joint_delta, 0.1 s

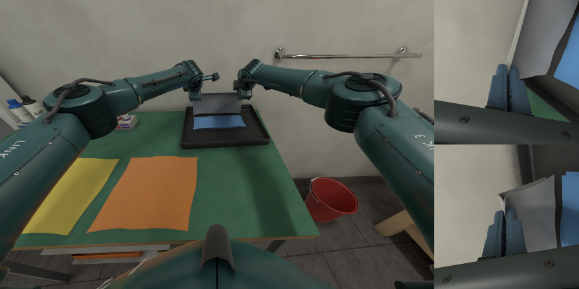R joints 99 7 -111 40 -100 41 -49, 788 -107 133, 78 5 -62, -62 -6 -78, 2. L joints 95 7 -96 45 57 -54 -35, 773 95 135, 78 6 -62, -62 -4 -79, 2. Torso joints 264. Base. Head 0 41. Camera 113 0 400, 75 0 -66, 0 -100 0

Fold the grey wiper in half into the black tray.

R507524487552483507541498 L508517471542514489531498 B500500500 E500500
